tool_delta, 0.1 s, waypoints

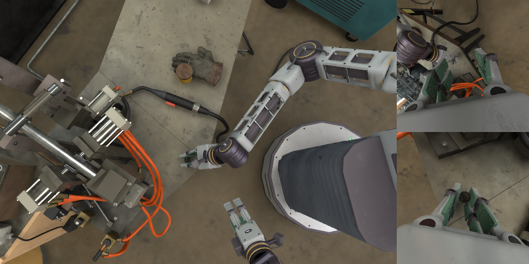R -42 1031 28, -63 77 -7, -10 1 99, 19. L 110 847 -137, -23 85 47, 31 52 -80, 60. Camera 1082, 0 99 13, 100 0 0

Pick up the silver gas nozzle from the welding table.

R496500505500500500481 L500500500500501499500
